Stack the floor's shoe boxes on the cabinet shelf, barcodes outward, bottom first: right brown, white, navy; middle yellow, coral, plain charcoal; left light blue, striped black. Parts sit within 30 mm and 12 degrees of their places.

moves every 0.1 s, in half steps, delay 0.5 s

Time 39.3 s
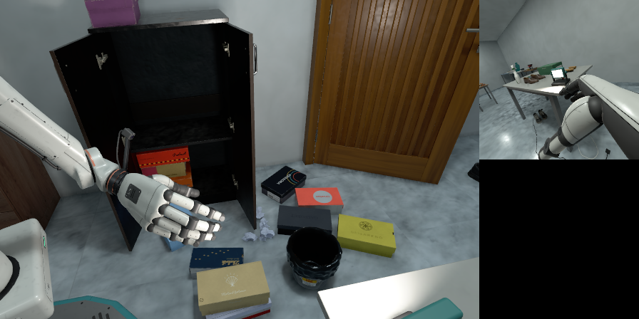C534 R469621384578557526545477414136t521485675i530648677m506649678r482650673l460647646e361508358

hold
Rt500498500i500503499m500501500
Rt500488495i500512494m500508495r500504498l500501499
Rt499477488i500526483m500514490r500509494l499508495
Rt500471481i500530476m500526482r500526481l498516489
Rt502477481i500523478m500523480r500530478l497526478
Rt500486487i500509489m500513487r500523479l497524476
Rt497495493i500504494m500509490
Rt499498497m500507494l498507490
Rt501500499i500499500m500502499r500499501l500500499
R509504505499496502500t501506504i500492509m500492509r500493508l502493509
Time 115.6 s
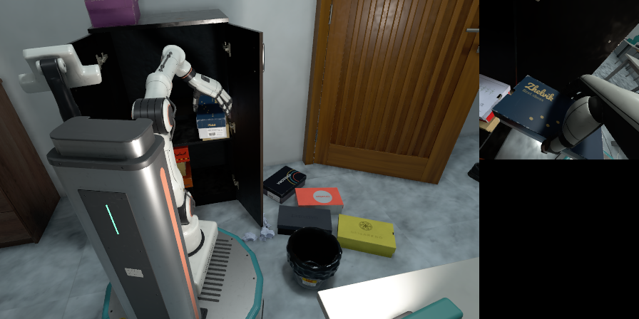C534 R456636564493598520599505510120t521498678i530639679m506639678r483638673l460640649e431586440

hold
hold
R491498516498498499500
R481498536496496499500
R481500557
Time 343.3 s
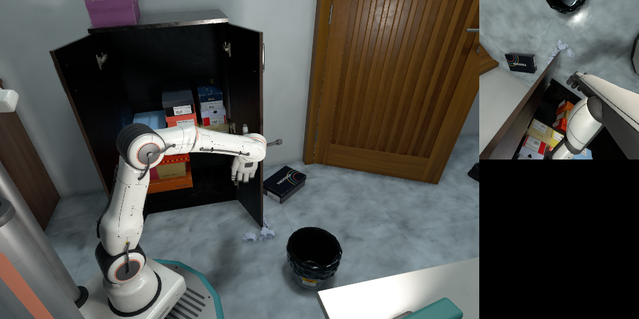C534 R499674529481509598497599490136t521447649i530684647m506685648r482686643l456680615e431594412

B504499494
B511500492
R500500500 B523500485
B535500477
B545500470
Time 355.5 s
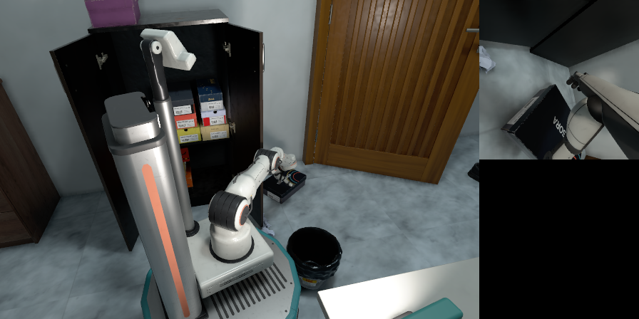C534 R544801627528592529420505559136t521447649i530684647m506685648r482686643l456680615e518683514

R501512498
hold
R500496500500502500500
hold
Rt500505503i500495505m500495505r500495506l501496505
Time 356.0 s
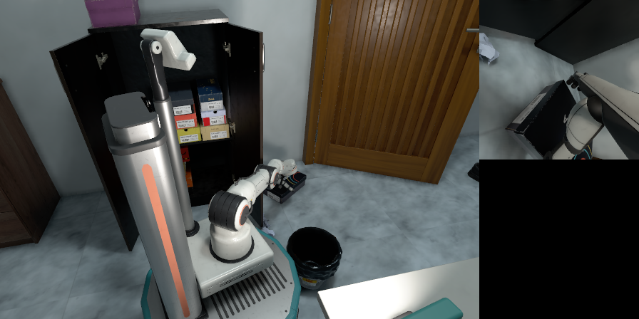C534 R545810629528591530420505559136t521447649i530684647m506685648r482686643l456680615e516701511

hold
Rt500505503i500496505m500495505r500494506l501497504
Rt500506504i500496505m500496505r500494506l501499502
Rt501506504i500496505m500496505r500494505l501498502
Rt501505505i500495505m500495505r500495505l501496505
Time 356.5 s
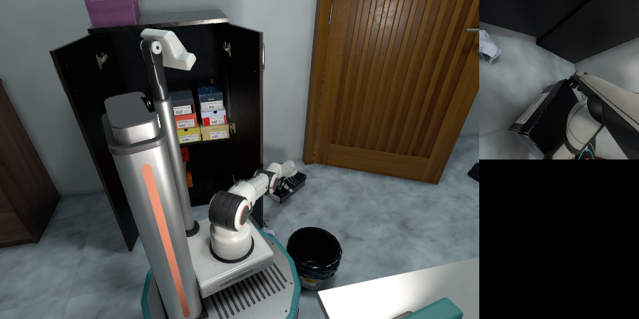C534 R545812628528591529420505560136t521447649i530684647m506685648r482686643l456680615e516705510

Rt501500501i501500500m500495505r500495505l502494507
Rt501499499m500495505r500495504l502494506
Ri500500499m500495504r500494505l501494506
Rm500494505r500495504l501495504
Rm500495504r500495504l500496504
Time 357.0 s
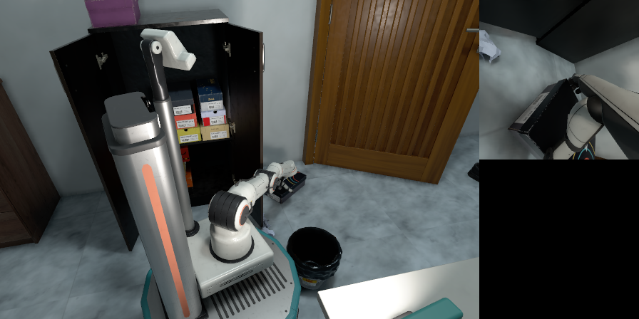C534 R545812628528591529420505560136t521454653i529677655m506677657r482677653l457675622e516704510

Rm500495504r500495504l500497503
Rm500499500r500498501l500500501
Rt501508505i500495502m500497500r500502499
Rt501516511i500490505m500494501r500503498
R500498500t501521513i500488506m500491502
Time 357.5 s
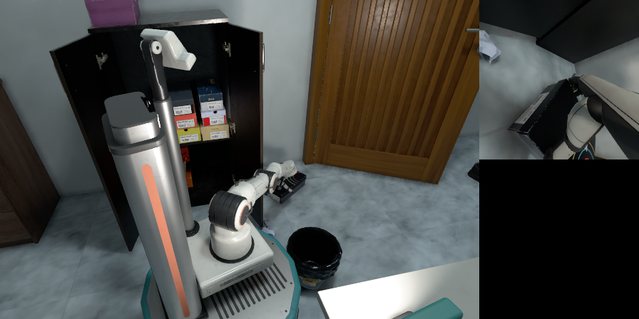C534 R545812628528591529420505560136t521453653i530677655m506669665r482668661l460664633e516704510

Rt501515509i500492504m500492502
R499504498i500493505m500490503r500497502l500499501
R501504498t499507504i500489508m500486506r500494504l500496503
R499504498t499505504i500486509m500485506
hold
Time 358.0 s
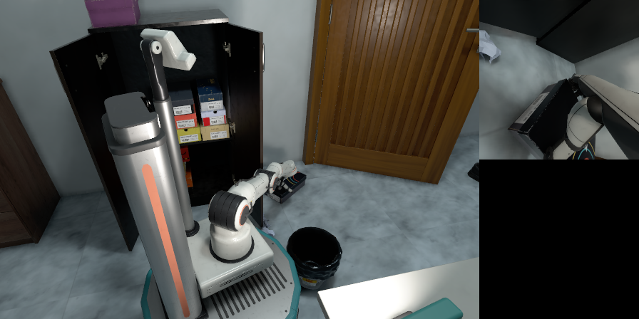C534 R545812628528591529420506560136t521456655i530674656m506667667r482666662l460662635e516704510

hold
Rt500511505i501488506
R511506491
R527506479t500512505i501487506m500487503
R546508466501504498500
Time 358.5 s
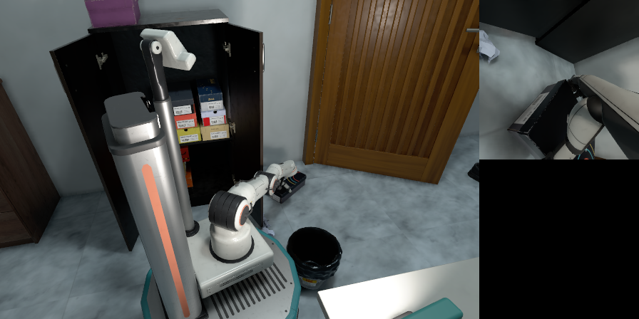C534 R545811629527592530420505560136t521465664i529671660m506663670r482662665l460658638e516706509

R559508457501506498500t500511505i501485507m500485504r500499501
R564508454498506499500
R564508454498504499500
R564508454501504498500
R564508454501506498500t501510504i501485507m500485503r500498501
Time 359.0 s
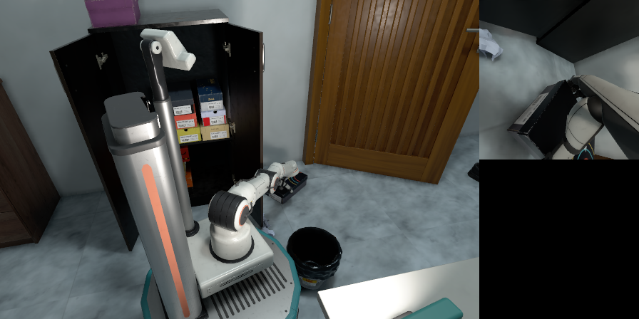C534 R548811627528591530420504560136t520467665i529670661m506663670r482661666l460658638e517704509

R564508454498506499500
R564508454498506499500t502510504m499484503r500495502
R563508456499506498500
R561508458501506498500r499497501
R553508462
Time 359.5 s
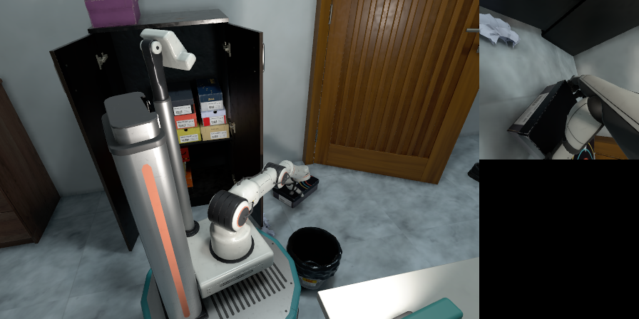C534 R565811616529591529423504564136t519466665i529670661m506663671r482661666l460658638e526695507

R545508468498504499500
R529508479t498507503i501493504m500492502r500499500
R514508488501502498500t499500500i500500501m501500500r501500500
R504508493t499499499i500501499m500501499r500501499l500501499
Rt499498499i500499499m500500499r500501499l500502498
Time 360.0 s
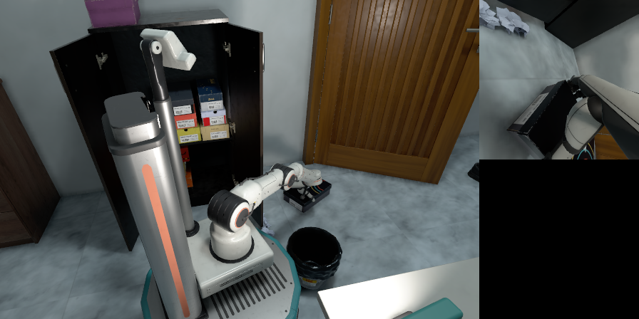C534 R581811606530591527427504568136t521466665i529669661m506662671r482659667l460658638e533693502

Rt498497498i500499499m500500498r500501499l500503498
Rt500497498i501500499m500500498r500501499l500503497
Rt500492494i501507492m500509491r501507494l499510491
Rt503489486i502509490m500515484r501519482l498511489
Rt504488486i502511489m501517482r501522479l496515484
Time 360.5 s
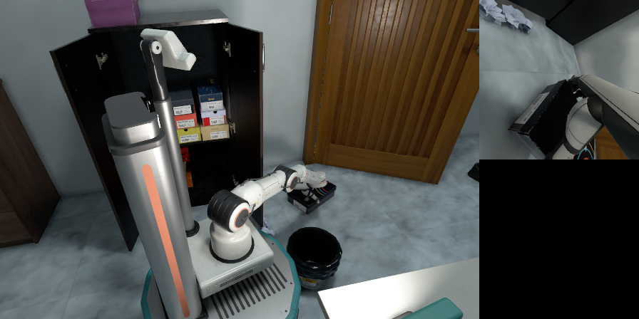C534 R586812603531591526428505569136t520465665i528674658m506666669r482662666l460658637e536694500

Rt504493490i501505496r500512487
Rt505495493i500501500m500504496r500505495
Rt504495493i500498502r500501499l499504495
R500488500
R500472500t505494493m500500501
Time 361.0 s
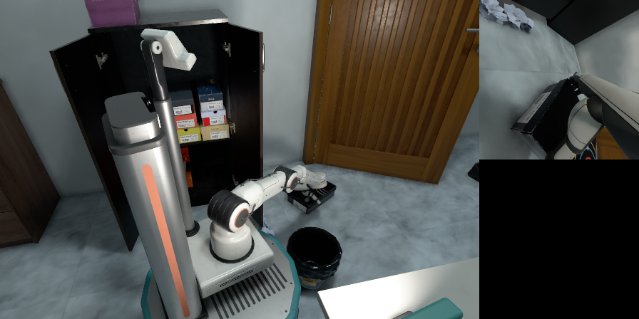C534 R586813602531591526428505569136t519452654i529682648m505679655r482677652l459670627e536695500

R500454500t503495495
R500444500t501497497
R500442500t500498499
R500442500t500499499
R499450498
